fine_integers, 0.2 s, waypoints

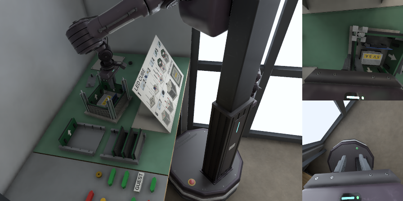R -40 -259 592, 0 0 -100, -100 0 0, 40. L 373 364 906, 0 0 -100, -50 86 0, 11. Base. Camera -521 695 1724, 59 -37 -72, -59 -80 -8
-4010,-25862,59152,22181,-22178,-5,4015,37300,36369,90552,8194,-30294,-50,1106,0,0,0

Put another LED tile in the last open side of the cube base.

-4017,-25846,59159,22183,-22178,-1,4015,37249,36314,89123,8199,-30327,-41,6,-6,0,-1
